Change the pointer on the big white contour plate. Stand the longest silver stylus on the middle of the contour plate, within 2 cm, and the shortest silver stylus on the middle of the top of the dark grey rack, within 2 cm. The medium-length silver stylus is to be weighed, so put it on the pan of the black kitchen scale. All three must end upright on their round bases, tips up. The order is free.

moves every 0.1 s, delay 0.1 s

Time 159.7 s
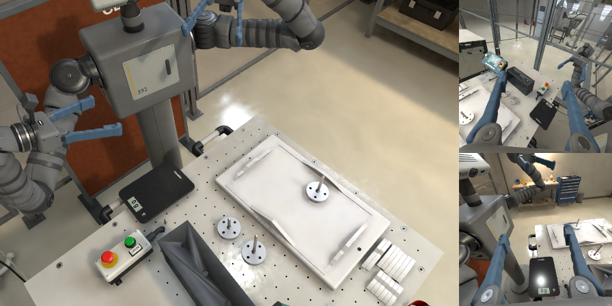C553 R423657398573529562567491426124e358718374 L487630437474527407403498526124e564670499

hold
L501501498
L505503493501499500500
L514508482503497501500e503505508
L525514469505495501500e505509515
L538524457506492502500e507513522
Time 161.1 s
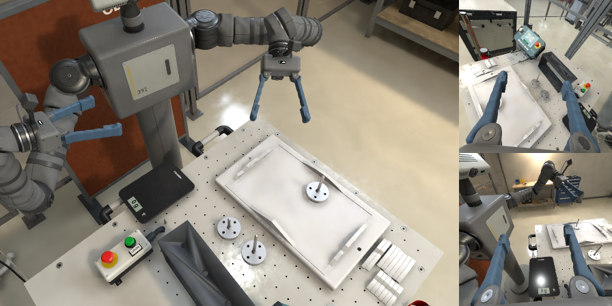C553 R423657398573529562567491426124e358718374 L536674402500551414400492496124e568683522

L576602514512489497500e497510535
L560585520510491497500e497508529
L543564520508494497500e497505521
L526538514505496498500
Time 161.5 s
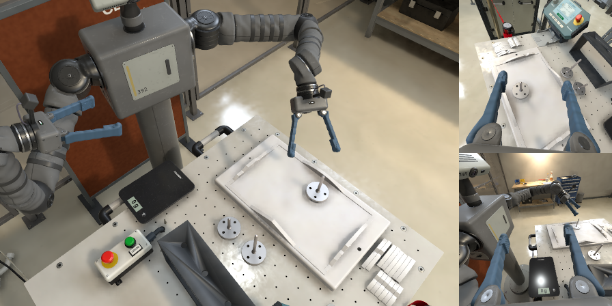C553 R423657398573529562567491426124e358718374 L563710404512563423402497482124e567687535

L512518507503498499500
hold
hold
L500500500
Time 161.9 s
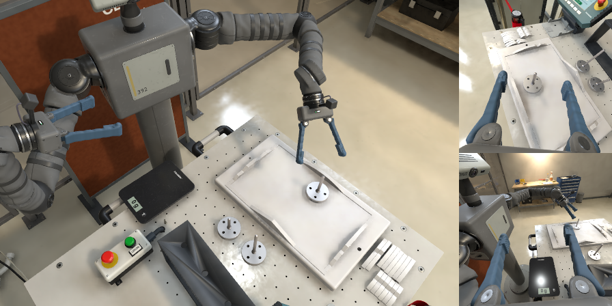C553 R423657398573529562567491426124e358718374 L570720408516566427402500479124e567688538

hold
L500502499500500500480
L501509495
L502518490500500500460
L503528484
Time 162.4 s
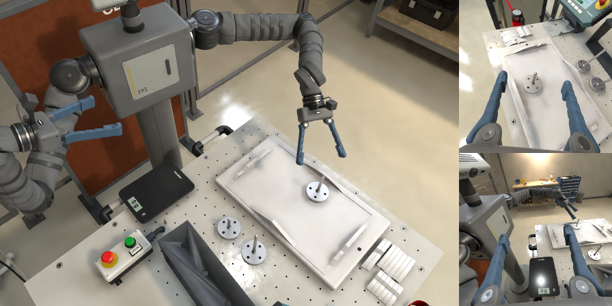C553 R423657398573529562567491426124e358718374 L570721407516566427402500479123e567688537

L504534481500500500460
L504534481500500500475
L503531483500500500469
L502524487
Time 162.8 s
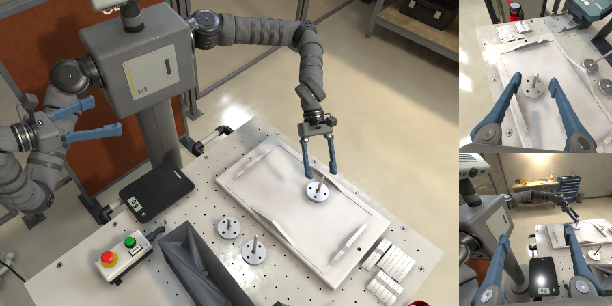C553 R423657398573529562567491426124e358718374 L571732400516567427402500479059e567693532

L502517491
L502509495
hold
hold
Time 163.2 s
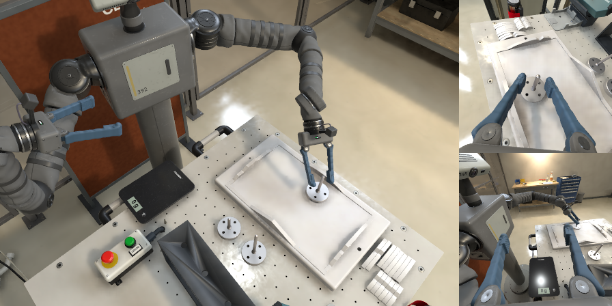C553 R423657398573529562567491426124e358718374 L572738397516567427402500479044e567696529

L499500500500500499460
L499499500500500500460
L499500500500500500460
hold
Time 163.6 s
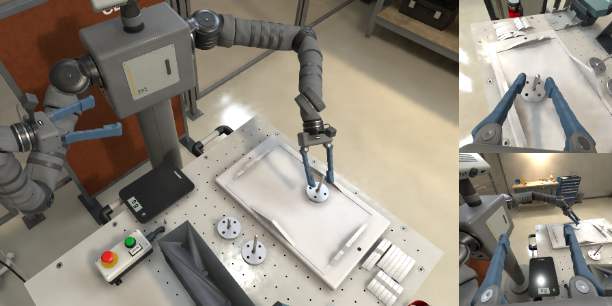C553 R423657398573529562567491426124e358718374 L572738397516566427402500479044e567696528

L500500500500500500461
hold
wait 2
L500497500
L501491500
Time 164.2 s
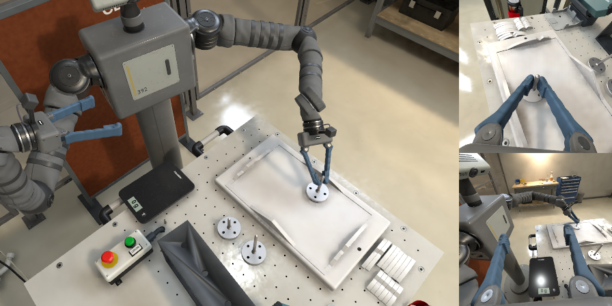C553 R423657398573529562567491426124e358718374 L572738397516566427402500479008e567696528

L501482500
L500473500
L500470500
L500478500
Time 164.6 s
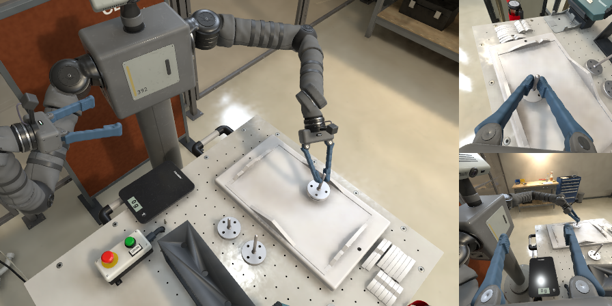C553 R423657398573529562567491426124e358718374 L572733397516567427402500479008e567694528

hold
L500497500
hold
hold
L498491500500502500500
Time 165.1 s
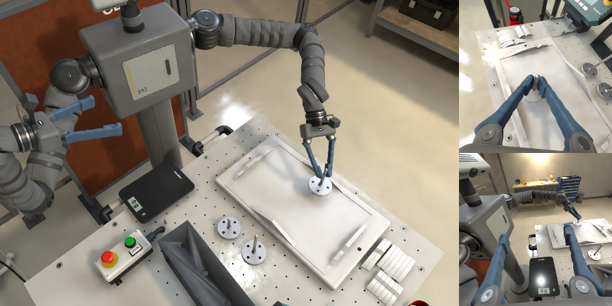C553 R423657398573529562567491426124e358718374 L572728397516567427402500479008e567692528

L494483501500505500500
L484474501500508500500e501488502
L470473502500511500500e501487502
L454477502499512500500
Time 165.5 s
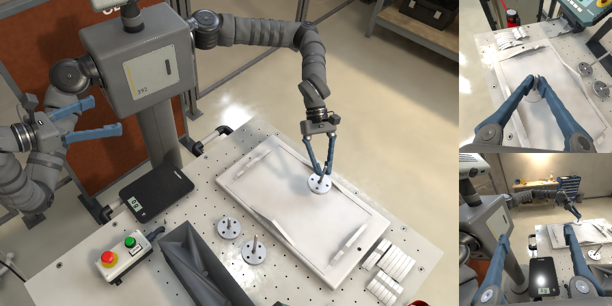C553 R423657398573529562567491426124e358718374 L570723398512567426401500483008e568691528

L441485503499513500500
L434494503500513500500
L432500504500514500500
L431503503500514500500
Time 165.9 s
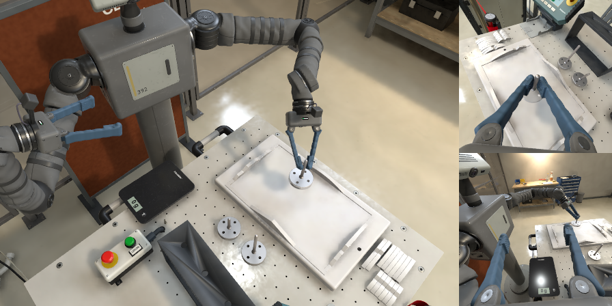C553 R423657398573529562567491426124e358718374 L552717398502566425400500498008e568688528

L431505504500514500500
L431505504500513500500
L431506504500513500500e499503479
L431506504500513501500e499503476
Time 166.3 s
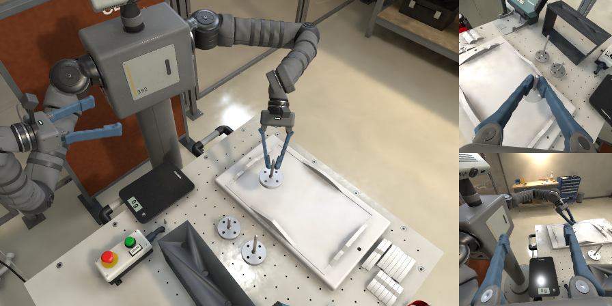C553 R423657398573529562567491426124e358718374 L528719399490566426401501514008e568690523

L431506504500514501500
L431505504500514501500
L432505504500514500500
L431505504500513500500
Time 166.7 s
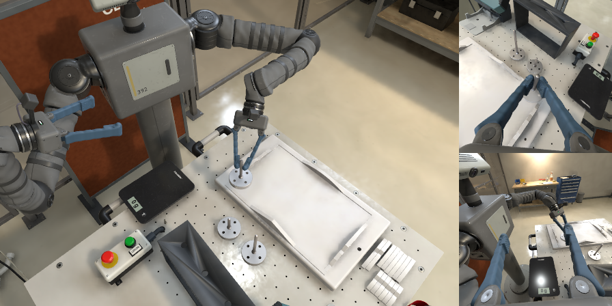C553 R423657398573529562567491426124e358718374 L504721401478566428404500529008e567691514

L431506505500513500500
L431506505500513501500e488505456
L432505505500514501500
L432505505500514500500
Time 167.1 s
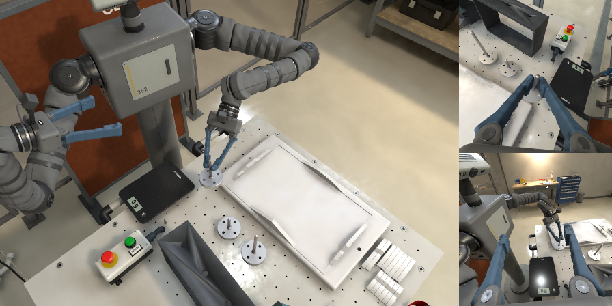C553 R423657398573529562567491426124e358718374 L480723402468566432410500544008e564694499

L432506505500513500500
L432508505500513500500
L434511504500513501500
L444516504500513500500
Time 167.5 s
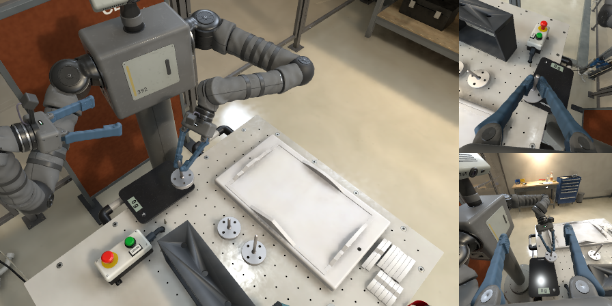C553 R423657398573529562567491426124e358718374 L456725403457566438418500557008e557696482

L456522504500513500500
L474525503500511500500
L488526502500509501500
L497522501500506501500
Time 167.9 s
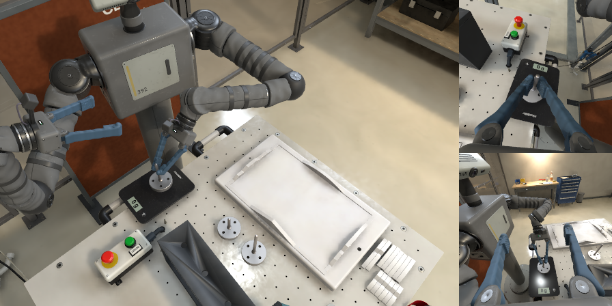C553 R423657398573529562567491426124e358718374 L440732404449566446428500569008e549702471

L501517501500504500500
L501512500
L501507500e501500501
L500504500
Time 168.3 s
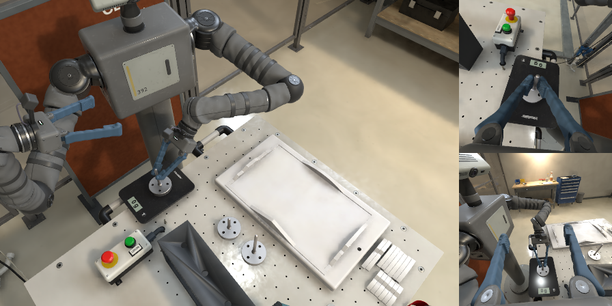C553 R423657398573529562567491426124e358718374 L439739405445566449432500573008e550706474

hold
hold
hold
L501502500501500500540
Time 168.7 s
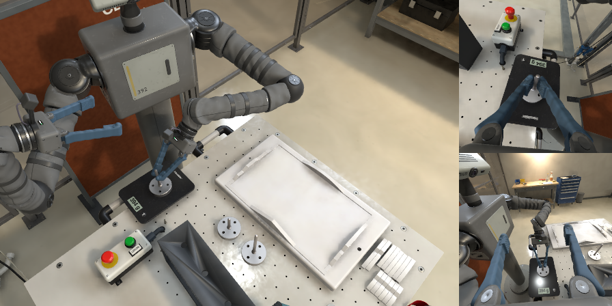C553 R423657398573529562567491426124e358718374 L439740405445566449432501573008e550706474

L501502500501500500540
L501502500501500500540
L501501499500500500540
L500500499500500500540
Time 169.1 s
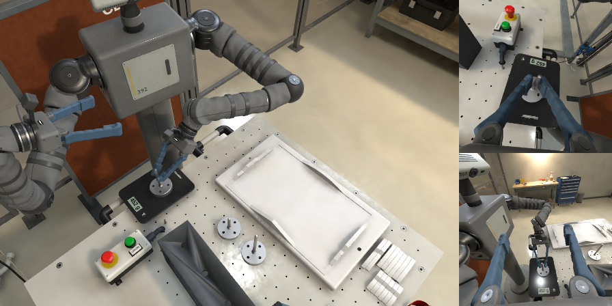C553 R423657398573529562567491426124e358718374 L439740405445567449432500573024e550706474

hold
hold
hold
hold
